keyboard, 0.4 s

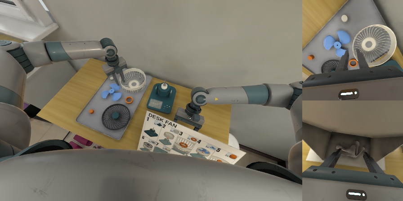R 149 651 134, -25 81 -54, -91 0 42, 90. L -205 626 498, 0 100 0, 80 0 60, 32. Base. Head 6 60. Camera 1511, 0 87 49, 100 0 0

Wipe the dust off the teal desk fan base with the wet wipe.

R> a8 f30 s19
